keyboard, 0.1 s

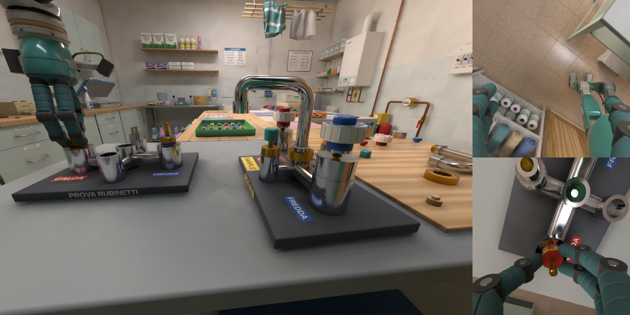R -293 68 297, 1 100 -3, 49 -3 -87, 16, tips 0 -18 144, 12 16 146, -12 15 146. L -421 -108 -172, 0 100 0, 79 0 62, 126, tips 0 75 145, 12 -74 147, -12 -74 147. Base. Head -38 20. Camera 1009, 0 34 94, 100 0 0

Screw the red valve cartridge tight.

R> e11 x15 thumb 0 1 -1 index 0 -1 -1
